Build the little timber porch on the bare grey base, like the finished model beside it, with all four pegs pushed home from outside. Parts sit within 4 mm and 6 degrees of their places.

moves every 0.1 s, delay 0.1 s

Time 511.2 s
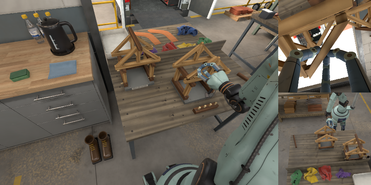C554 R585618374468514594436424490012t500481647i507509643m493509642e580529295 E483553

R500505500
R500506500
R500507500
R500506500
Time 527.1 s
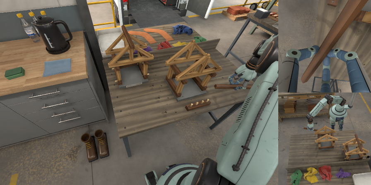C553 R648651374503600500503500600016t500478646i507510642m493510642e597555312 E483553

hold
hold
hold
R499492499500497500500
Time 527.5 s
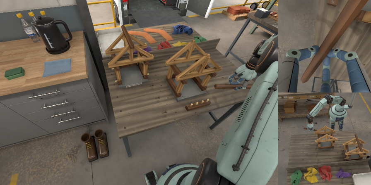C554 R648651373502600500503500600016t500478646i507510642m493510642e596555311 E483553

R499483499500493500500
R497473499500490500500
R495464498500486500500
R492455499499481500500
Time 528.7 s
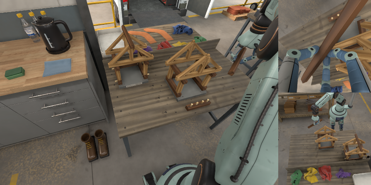C554 R622605381503600501415503553016t500477646i507510642m493510642e578537305 E483553

R455480521500468499500
R454481523500468499500
R453482524499470500500
R455485526499472500500
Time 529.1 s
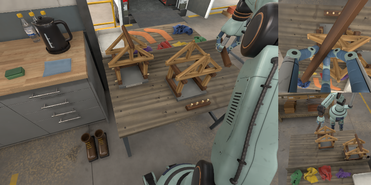C553 R601596391504600501400504507016t500477646i507510642m493510642e570537309 E483553

R460489525500476500500
R467496522500481500500
R475503517500486500500
R485509511500490500500
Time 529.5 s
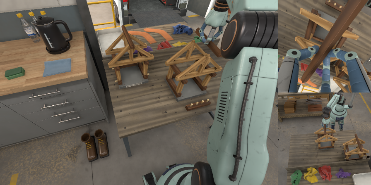C554 R588594400505600502402505479016t500477646i507510642m493510642e566542314 E483553

R493512506500493500500
R497509502
hold
hold
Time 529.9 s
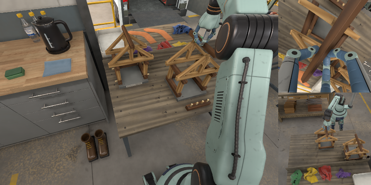C554 R584598402505600502404505471016t500477646i507510642m493510642e564544316 E483553

R501499499500500500500
R501500500
R501503500501499498500
R501507500502499496500
R500506500
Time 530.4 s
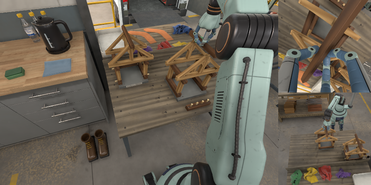C554 R585598402507600503405507470016t500477646i507510642m493510642e563542315 E483553

R499504500
R500503500
R500503500
R500504500
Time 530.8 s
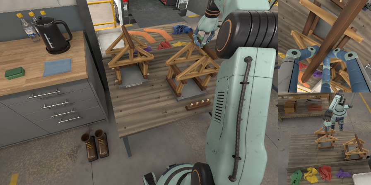C554 R585601402508600504405509470016t500477646i507510642m493510642e562542315 E483553

R500505500
R500506500
R500505500
R500504500
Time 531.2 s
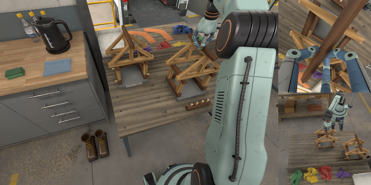C554 R585603402508600504405509470016t500477646i507510642m493510642e562542315 E483553

R500503500
R500502500
hold
hold
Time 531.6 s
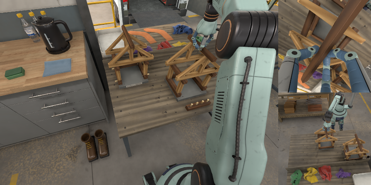C554 R585604402508600504405509470016t500477646i507510642m493510642e562542315 E483553

Rt500514494i495493496m505493496
Rt500505498i504499501m496499501
Rt500495500i515505504m485505504
Rt500491500i518507504m481507504
Rt500491500i519507504m481507504
Ri511503502m489503502
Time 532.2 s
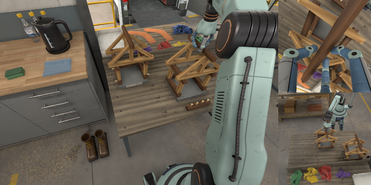C554 R585604402508600504405509470037t500471646i521515646m479515645e562542315 E483553

Rt500499501i505500501m496500501
Rt500501500i500498500
R500496500t500501500
R499487499
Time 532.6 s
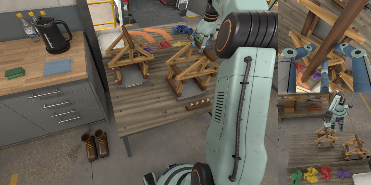C554 R585604402508600504405509470048t500469647i528516647m472516647e562542315 E483553

R498479498
R498474498500501501500
R499476494500501502500
R500481488500502503500
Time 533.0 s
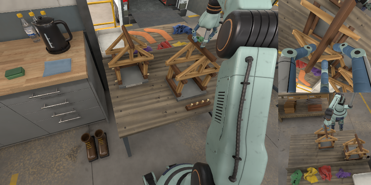C554 R584593401507600504405508471047t500469647i527515647m472516647e563541314 E483553

R501487480500503504500
R503492473500504504500
R504496465500505505500
R505498458500507506500
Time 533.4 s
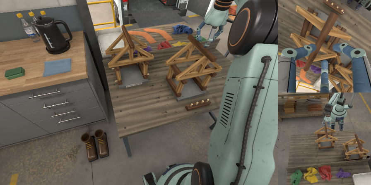C554 R585590389501600504403502477047t500469647i527515647m472516647e562530303 E483553

R505500453500509507500
R505502453500510507500
R504509459500510506500
R503520466500510505500
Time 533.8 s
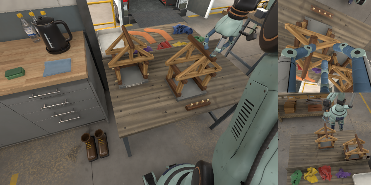C553 R587591370491599506401492491047t500469647i527515647m472516647e560519286 E483553

R503533473499511505500
R503546478499513505500
R503555482499514504500
R501558486499514503500
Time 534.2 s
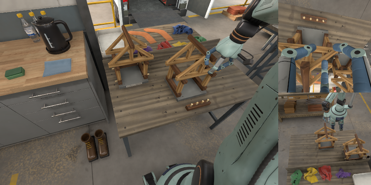C554 R588611359485599508402484510047t500469647i527515647m472516647e561517282 E483553

R501559489499514503500
R501559491499513502500
R501560492498513501500
R500559493498512500500
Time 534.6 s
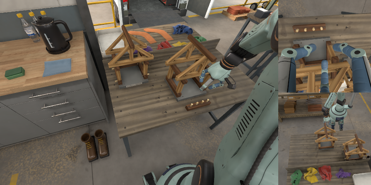C554 R588637355483598509407481531047t500469647i527515647m472516647e566522290 E483553

R499554495499511500500
R499547496499509500500
R499537498499506500500
R498527499499504499500
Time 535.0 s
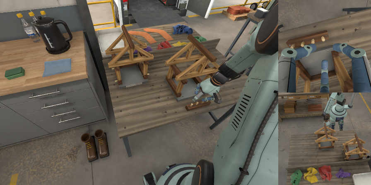C554 R588659353484598509412482544047t500469647i527515647m472516647e570530300 E483553

R499516500500503499500
hold
R500501500
hold
